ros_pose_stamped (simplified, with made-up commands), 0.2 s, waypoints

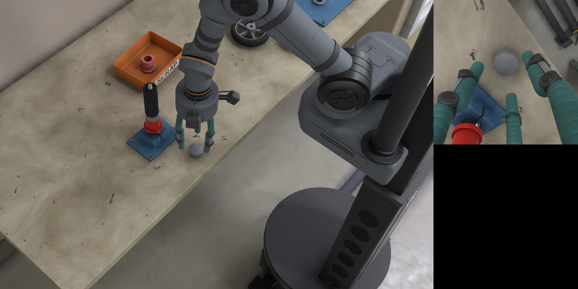R 345 304 840, 1 0 -100, -100 -6 -1, 60. Base. Camera -220 959 2064, 35 -46 -82, -76 -65 4
pose: {position: {x: 0.3454, y: 0.3040, z: 0.8398}, orientation: {x: -0.728, y: 0.685, z: -0.002, w: 0.004}}
gripper: {position: 0.0598}
base: {forward: 0.0000, left: 0.0000, turn_left: 0.000}

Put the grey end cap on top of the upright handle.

pose: {position: {x: 0.3462, y: 0.3032, z: 0.8398}, orientation: {x: -0.727, y: 0.687, z: 0.000, w: 0.004}}
